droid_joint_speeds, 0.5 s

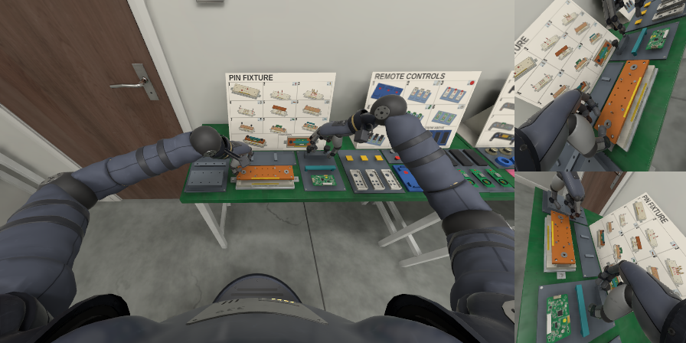R joints 45 46 -32 99 75 -79 -19, 556 -231 911, -1 0 -100, 62 79 0, 40, tips 15 19 125, 23 73 125, 6 75 126, -10 40 66, -22 39 60. L joints 63 37 -71 113 49 -69 38, 513 51 871, 0 0 -100, -82 57 0, 11, tips 17 -28 107, 18 -64 108, 7 -45 65, -10 -41 58, -22 -41 53. Torso joints 643. Base. Head 0 52. Camera 125 0 1347, 62 0 -79, 0 -100 0

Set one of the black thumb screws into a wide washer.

[0.19, -0.29, -0.13, -0.46, -0.22, 0.09, -0.02, 0.63, 0.000, 0.003, 0.000, 0.000, -0.002, 0.000, 0.000, -0.003, -0.001, 0.000, 0.000, 0.000, 0.000, 0.000, 0.000, 0.12, 0.36, 0.16, 0.12, 0.49, 0.07, -0.46, 0.88, 0.000, 0.000, -0.002, 0.000, 0.000, 0.000, 0.000, 0.001, 0.012, 0.000, 0.001, 0.006, 0.002, 0.003, 0.009, 0.000, 0.000, 0.000, 0.000, 0.00, 0.00]
